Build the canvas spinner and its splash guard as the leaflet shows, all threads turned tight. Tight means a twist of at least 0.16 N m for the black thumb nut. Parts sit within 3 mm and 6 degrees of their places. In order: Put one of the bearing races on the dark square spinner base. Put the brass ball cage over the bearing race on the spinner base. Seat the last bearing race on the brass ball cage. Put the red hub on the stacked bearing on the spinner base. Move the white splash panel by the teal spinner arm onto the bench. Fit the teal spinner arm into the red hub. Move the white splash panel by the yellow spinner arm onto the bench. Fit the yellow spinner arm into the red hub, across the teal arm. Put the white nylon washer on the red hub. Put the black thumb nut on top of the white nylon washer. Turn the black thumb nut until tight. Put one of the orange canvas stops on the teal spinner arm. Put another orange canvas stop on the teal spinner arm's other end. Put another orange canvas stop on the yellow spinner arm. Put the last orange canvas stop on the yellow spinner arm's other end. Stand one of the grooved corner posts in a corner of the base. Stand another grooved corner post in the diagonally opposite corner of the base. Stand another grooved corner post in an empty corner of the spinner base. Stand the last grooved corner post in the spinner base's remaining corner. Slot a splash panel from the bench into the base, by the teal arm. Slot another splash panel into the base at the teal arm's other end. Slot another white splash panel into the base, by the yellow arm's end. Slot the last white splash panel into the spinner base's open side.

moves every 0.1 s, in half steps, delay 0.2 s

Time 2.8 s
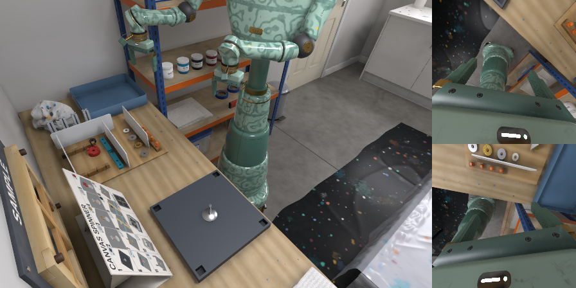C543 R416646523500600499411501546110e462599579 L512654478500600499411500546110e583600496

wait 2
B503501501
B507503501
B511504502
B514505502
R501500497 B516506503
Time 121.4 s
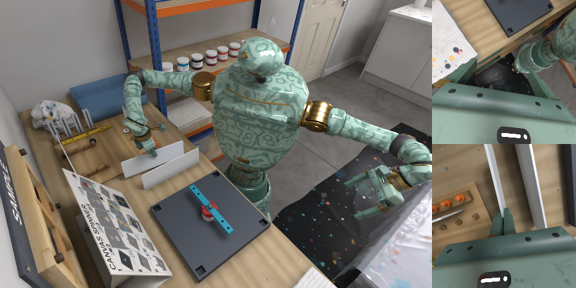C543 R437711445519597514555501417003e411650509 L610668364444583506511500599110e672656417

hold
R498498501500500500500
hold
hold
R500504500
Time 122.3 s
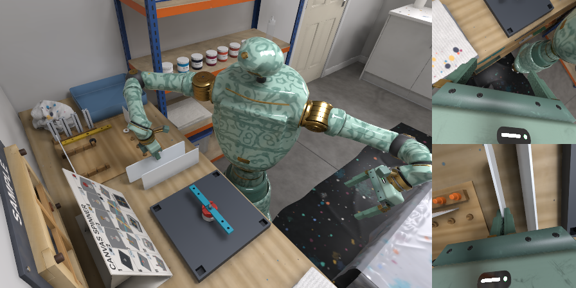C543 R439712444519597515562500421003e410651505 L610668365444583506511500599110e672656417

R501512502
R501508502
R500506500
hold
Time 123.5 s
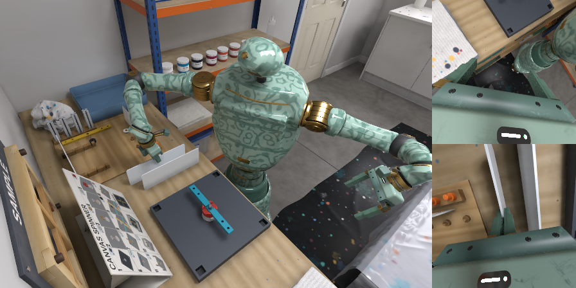C543 R439717443519597515562500421003e410652504 L610668365444583506511500599110e672656417

R501502502500500500505
hold
hold
hold
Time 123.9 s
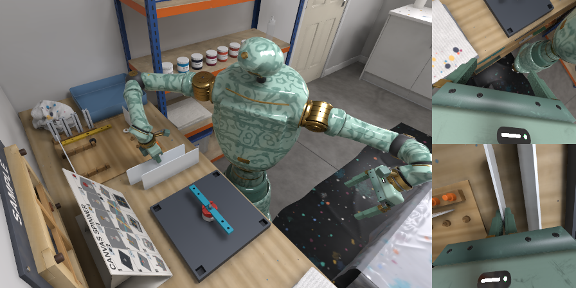C543 R439717444519597515562500421007e410652504 L610668365444583506511500599110e672656417

hold
hold
hold
hold
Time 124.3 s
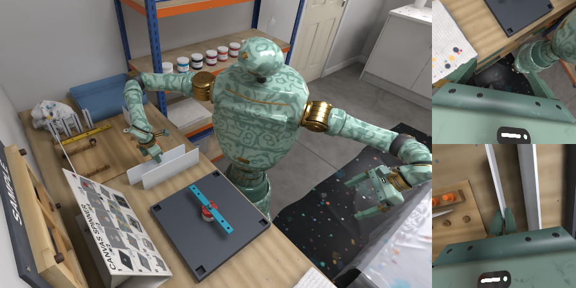C543 R439717443519597515562500421007e410652504 L610668365444583506511500599110e672656417

hold
R500498500500500500517
hold
hold
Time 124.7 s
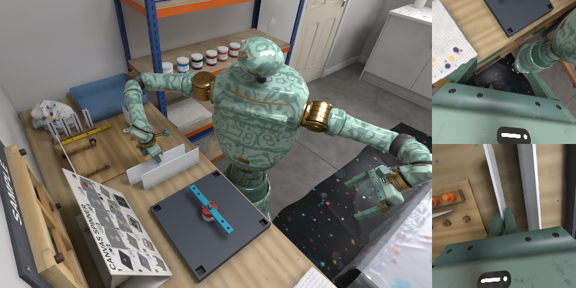C543 R439717444519597515562500421008e410652504 L610668365444583506511500599110e672656417

R501500502
hold
hold
hold
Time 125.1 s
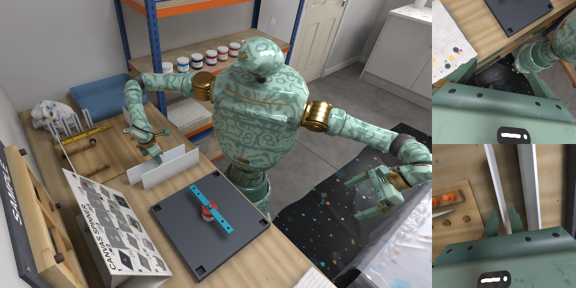C543 R439717443519597515562500421024e410652504 L610668365444583506511500599110e672656417

hold
hold
R498488501500500500516
R498476501
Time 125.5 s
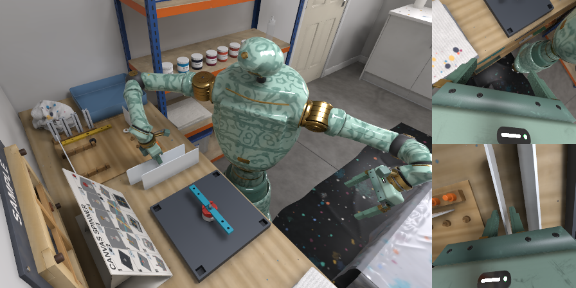C543 R439717444519597515562500421024e410652504 L610668365444583506511500599110e672656417

R500460500
R495448503500504500500
R478452517500526500500
R458464534500548500500
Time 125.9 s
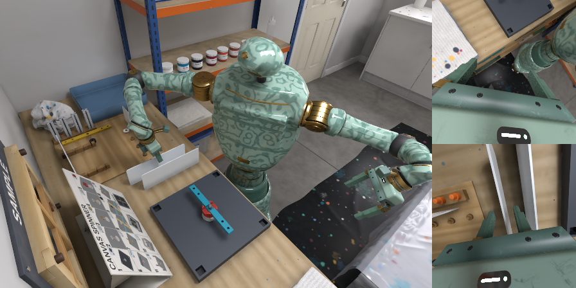C543 R439711444519597515561500421040e410651505 L610668365444583506511500599110e672656417

R441484548498566501500
R431502555499574503500e532486592
R428512557501578502500e535492583
R428514554501578502500e538494576
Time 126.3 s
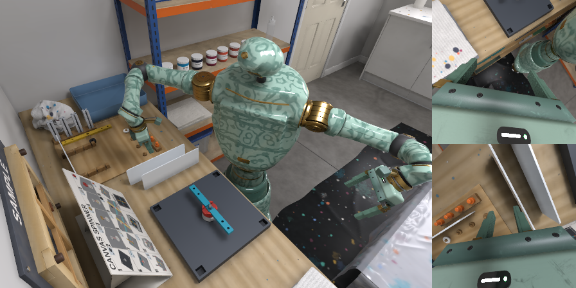C543 R429705451522597506527500404040e414647518 L610668365444583506511500599110e672656417

R426514555499578503500e538492566
R426514558501578504500e538494559
R426514558502578503500
R425514556502578503500
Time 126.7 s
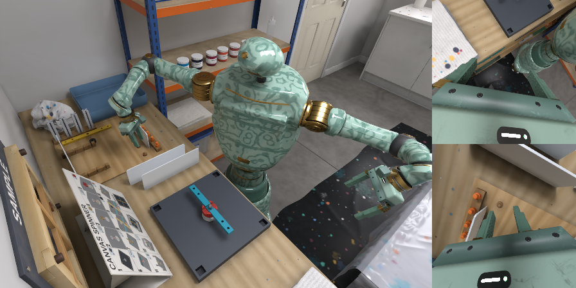C543 R411708465520598491462500407040e424645537 L610668365444583506511500599110e672656417

R425514556502578503500
R425512556501578502500e523494526
R425512556501578502500e519498521
R423514558502578503500e516494516
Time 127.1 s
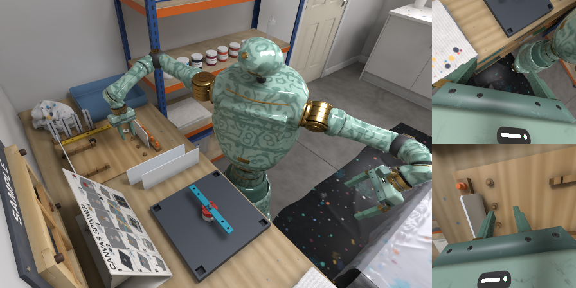C543 R397711476513598484422500438040e429644543 L610668365444583506511500599110e672656417

R423514560502578503500e508494509
R424512559501578502500e502496503
R424514559503578501500e498496497
R424516559503578501500e490498490
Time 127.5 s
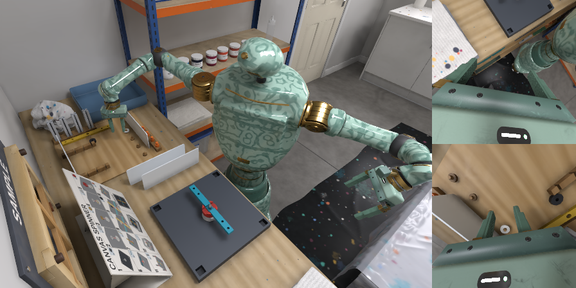C543 R378714490500598481400500500040e432643546 L610668365444583506511500599110e672656417

R426514558503576501500
R429512556503572501500
R440512551503564501500
R449510539501552502500
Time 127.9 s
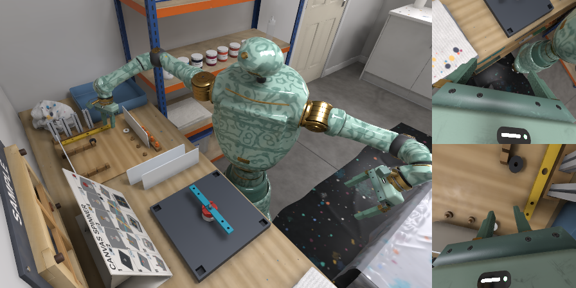C543 R364717502492598484412501548040e430642544 L610668365444583506511500599110e672656417

R462510529501540502500
R473508521501528502500
R486506512501516502500
hold
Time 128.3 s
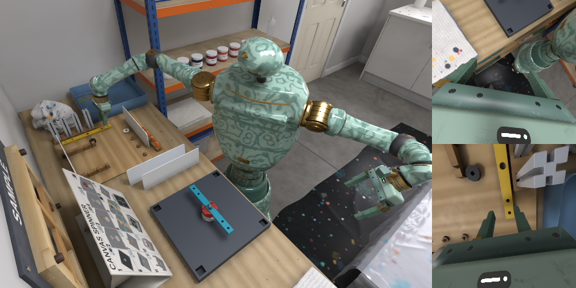C543 R354719510487599489435500576040e426642540 L610668365444583506511500599110e672656417

hold
hold
R500508500500498500500
R499518503
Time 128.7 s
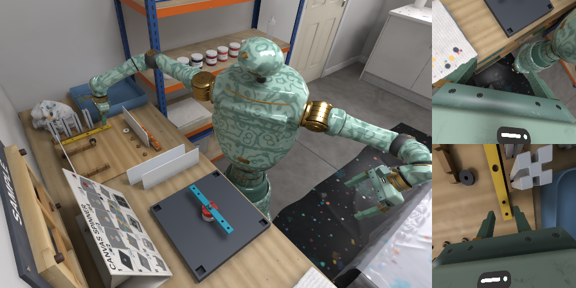C543 R353720511486598490439500579040e425642539 L610668365444583506511500599110e672656417

R499528503
R501532502
R500532500500498500500
R501528502
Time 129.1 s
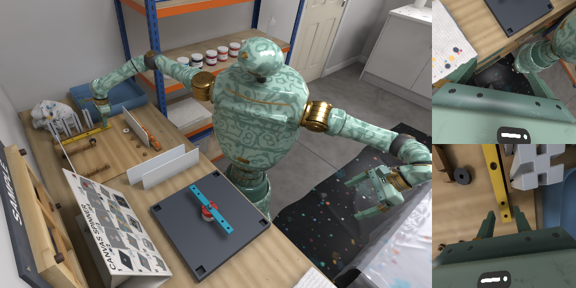C543 R353726511486599490438500579040e424644538 L610668365444583506511500599110e672656417

R501522502
R501516502
R500508500
hold
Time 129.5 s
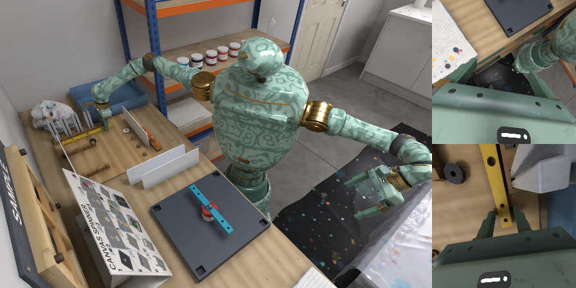C543 R353730512486599490438500578040e423645537 L610668365444583506511500599110e672656417

hold
R500498500500500500473
hold
hold
hold
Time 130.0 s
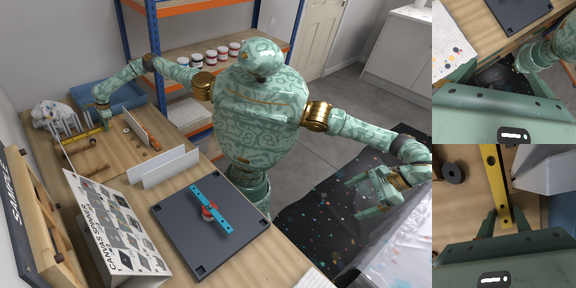C543 R353731512486599490438500578023e423645536 L610668365444583506511500599110e672656417

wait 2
R501488502
R501476502e504500509
R500458500e510496515
R499440498
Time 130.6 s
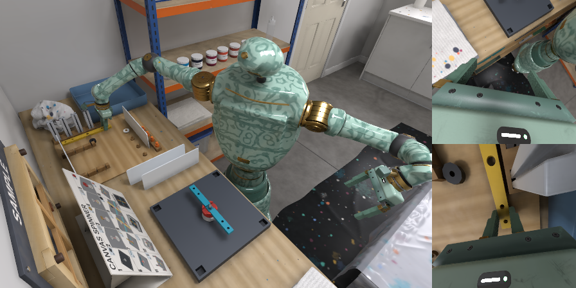C543 R353730512486599490438500578023e423645536 L610668365444583506511500599110e672656417

R500422500
R500408500
R500396500
R505396494500498500500
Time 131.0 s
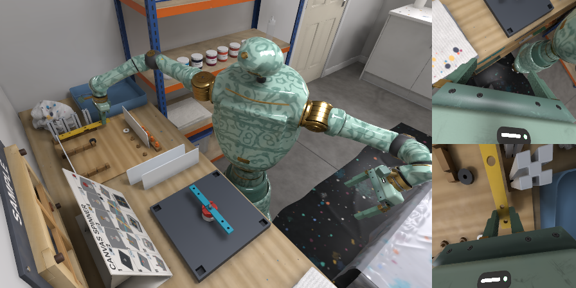C543 R353718511487599490437500578023e426642540 L610668365444583506511500599110e672656417

R523420470500482500500
R544450443499464498500e510494510
R560480425499454498500e511502512
R566498419499448498500e505506507
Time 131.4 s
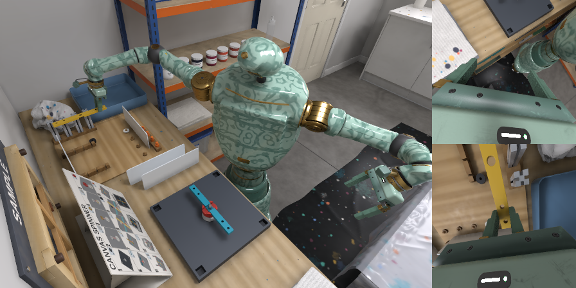C543 R355698509487599489434499575023e429637543 L610668365444583506511500599110e672656417

R568504415499446498500
R569506414499446498500
R572506414499446498500
R573504416499446498500
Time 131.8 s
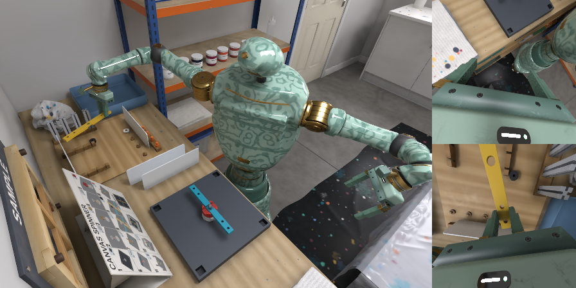C543 R370695490493599485409499542023e430637544 L610668365444583506511500599110e672656417

R573504419499446498500e483514482
R573506419497446499500e480518478
R573506419497446499500e476518473
R575504422499446498500
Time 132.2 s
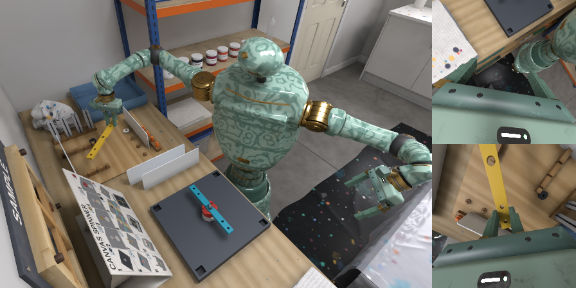C543 R383696475498599484400499508023e427639541 L610668365444583506511500599110e672656417

R576502424499446498500
R574504425499446498500
R574502425499448498500
R576502426499448498500
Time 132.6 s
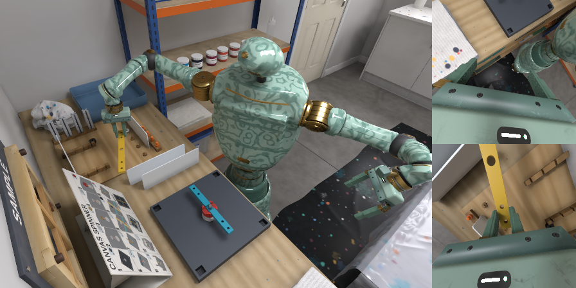C543 R399697458505599485405499468023e422642534 L610668365444583506511500599110e672656417

R577502428499448498500
R578504430499446498500
R579504431499446498500
R580502433499448498500
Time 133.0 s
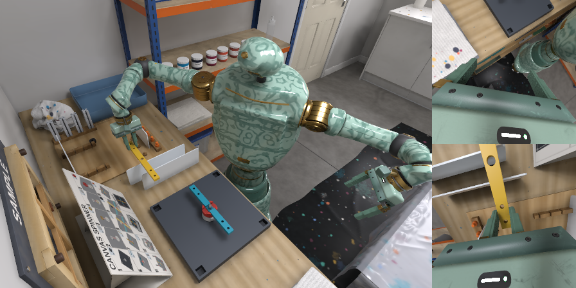C543 R415698442511599488425500434023e415646520 L610668365444583506511500599110e672656417

R580502433499448498500
R580502433499448498500
R581502435499448498500e498516397
R582502436499448498500
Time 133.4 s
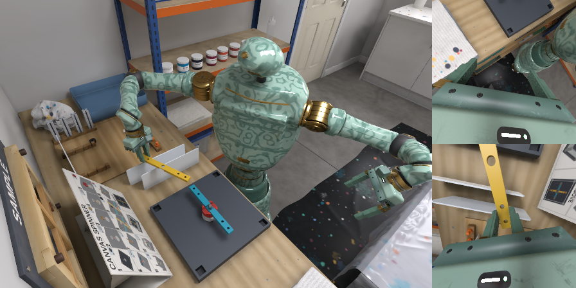C543 R432699427515599493457500410023e410651501 L610668365444583506511500599110e672656417

R581502437499448498500
R582502439499448498500
R584502438499448498500
R584502438499448498500
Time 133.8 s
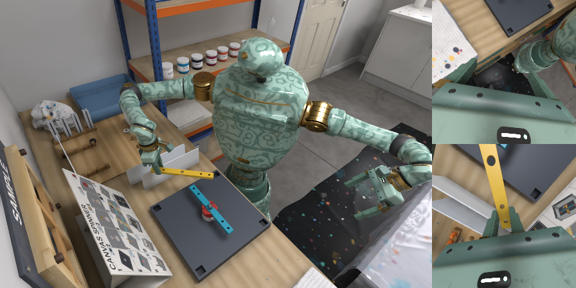C543 R450700412517599500496501400023e411655478 L610668365444583506511500599110e672656417

R583502441499448498500
R578502444497452499500
R568502451497458499500
R558502460499464498500
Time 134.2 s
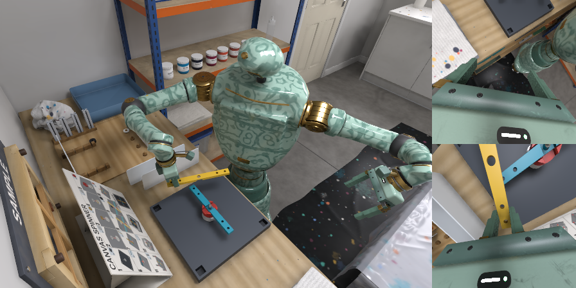C543 R468700399516598507534501406023e419658455 L610668364444583506511500599110e672656417

R543500471499472498500
R530500480500482500500
R515500490500492500500
R505498497
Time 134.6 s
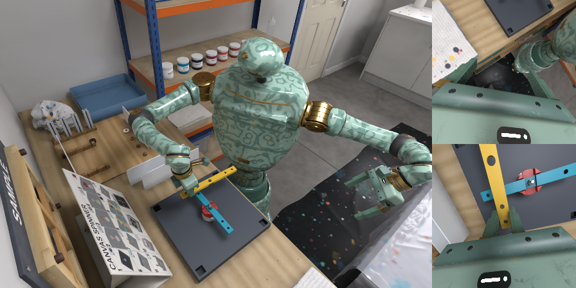C543 R480701390514598510559500419023e429659441 L610668364444583506511500599110e672656417

R500498500499500498500
hold
hold
hold
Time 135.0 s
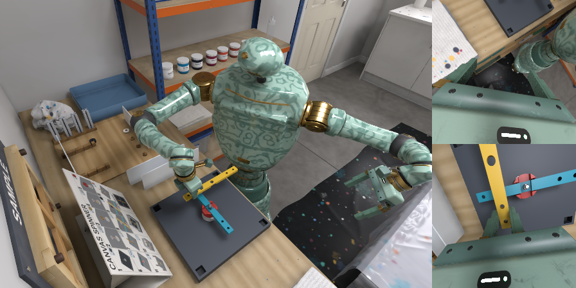C543 R482701388514599511562500422023e431659439 L610668365444583506511500599110e672656417

hold
R500500493
R499502481
R500504471
R499504467
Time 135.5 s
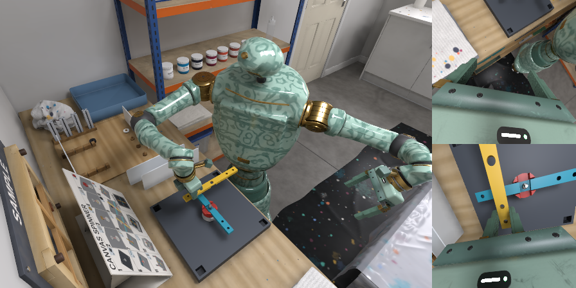C543 R482701387514598511562500422023e431659439 L610668365444583506511500599110e672656417

R500504464
R499504460
R499506457500498500500
R499506457
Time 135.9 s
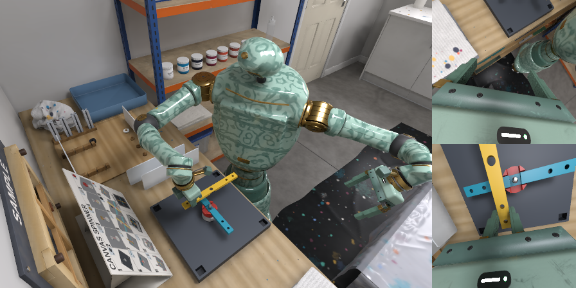C543 R482702379514598511562500422023e435660435 L610668365444583506511500599110e672656417

R499510460
R498514465
R500522478
R500526493498500501500
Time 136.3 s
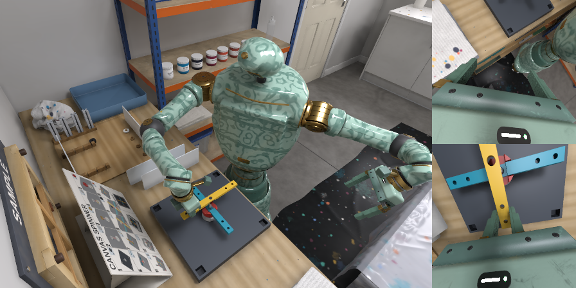C543 R481704370514598511563500422023e442660429 L610668364444583506511500599110e672656417

R500526500
R501522502
R501516502
R501510502
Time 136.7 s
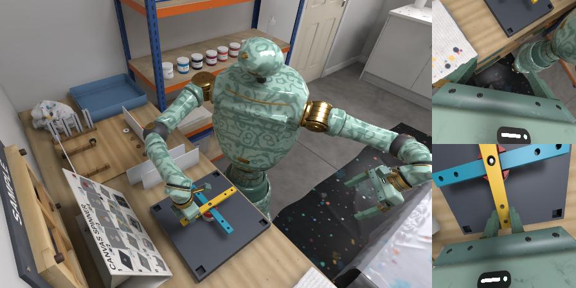C543 R481710368513599511563500422023e445664428 L610668365444583506511500599110e672656417

R499506503
hold
hold
hold
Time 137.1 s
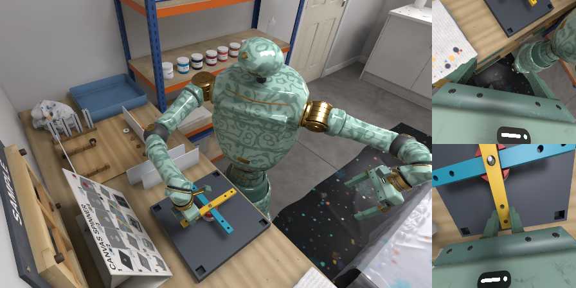C543 R481712368513599511563500422023e445666428 L610668364444583506511500599110e672656417

hold
hold
R501496502
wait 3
R501504502
R501510502
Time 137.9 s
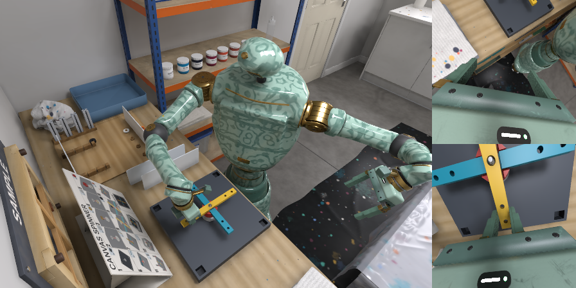C543 R481712369513599511563500422023e445665429 L610668364444583506511500599110e672656417

hold
hold
hold
R498502501
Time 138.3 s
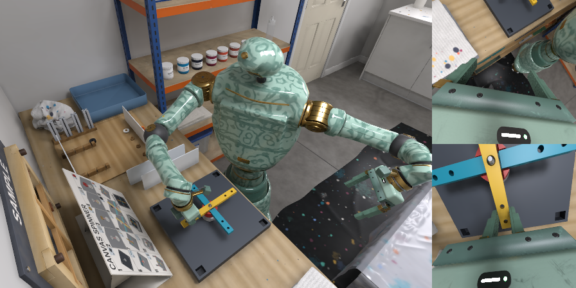C543 R482713369514598511563500422023e445666428 L610668364444583506511500599110e672656417

R497500499
R497498499
R497500499
hold
R497502499
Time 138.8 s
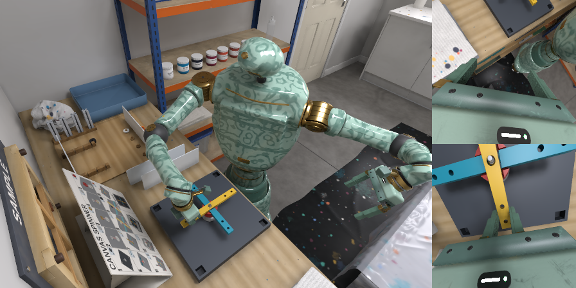C543 R481713368513599511563500422023e445666428 L610668365444583506511500599110e672656417

R500504500
hold
R498504501
hold
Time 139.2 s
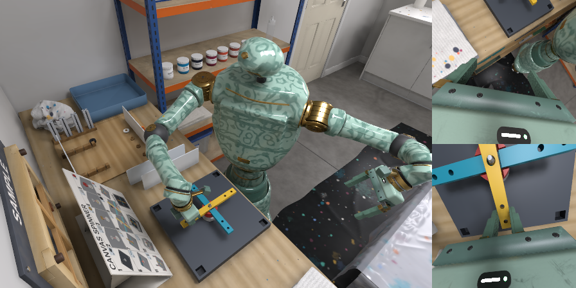C543 R481713368514598511563500422023e445666428 L610668365444583506511500599110e672656417

hold
R499502498
R499500498
hold
R496500498
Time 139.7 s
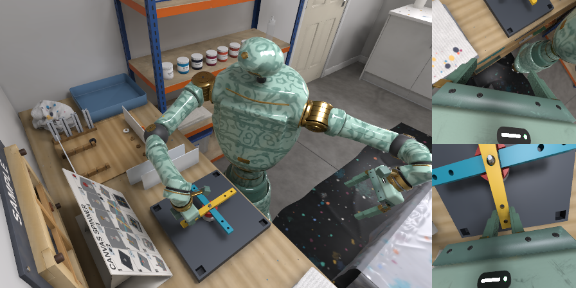C543 R481713368514598512563500422023e445666428 L610668365444583506511500599110e672656417

hold
R496502498
hold
hold
hold
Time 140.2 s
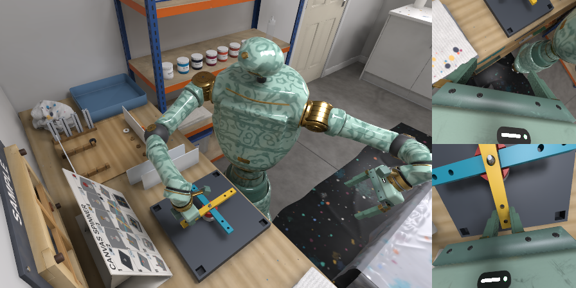C543 R481713368514598512563500422023e446666428 L610668365444583506511500599110e672656417

hold
R497502499
hold
hold
R500502500
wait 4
R501502502
hold
hold
hold
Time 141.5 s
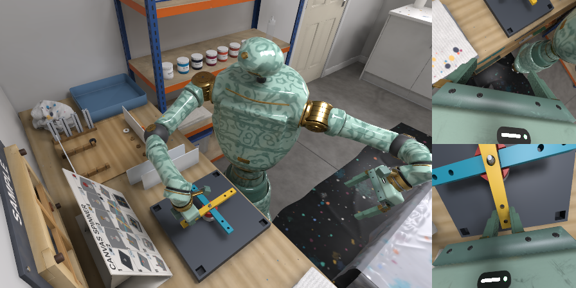C543 R481713368514598511563500422023e445666428 L610668365444583506511500599110e672656417

R500502500
R499502498
hold
R497500499
R496500498
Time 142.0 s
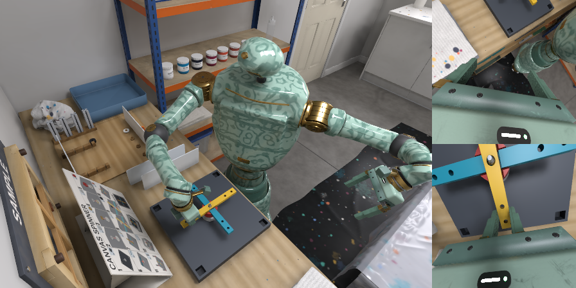C543 R481713368514598511563500422023e446666428 L610668365444583506511500599110e672656417

hold
hold
hold
R495500496
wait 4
R496500498
R497500499
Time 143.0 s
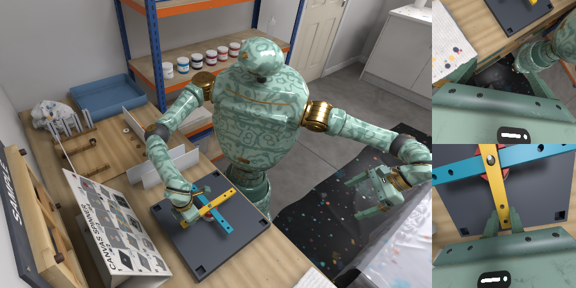C543 R481713368514598511563500423023e446666428 L610668365444583506511500599110e672656417

R498500501
R501500502
hold
R501502502
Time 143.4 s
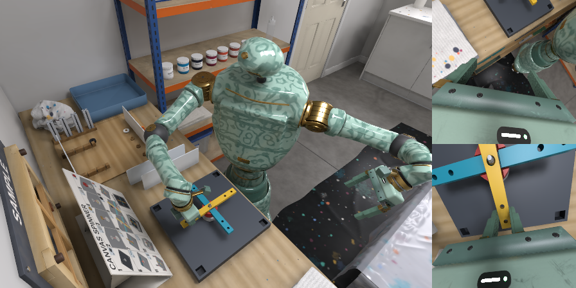C543 R481713368514598511563500422023e445666428 L610668364444583506511500599110e672656417

hold
R502502503
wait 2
R501502502
R504502502
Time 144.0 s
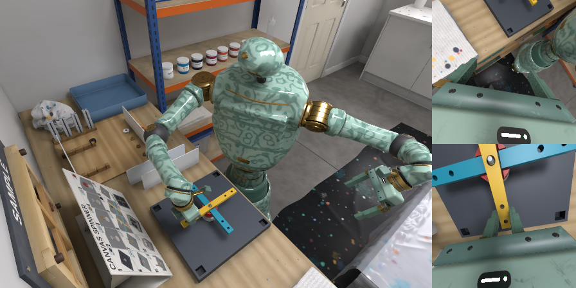C543 R482713369513598511563500422023e445666428 L610668364444583506511500599110e672656417

hold
hold
hold
R501502502
hold
R500502500
hold
hold
R500504500
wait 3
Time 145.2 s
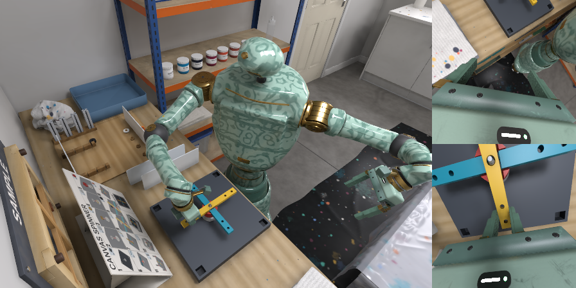C543 R482713368514598511563500422023e445666428 L610668365444583506511500599110e672656417

R500500500
R499498498
R499494498
R500492500
hold
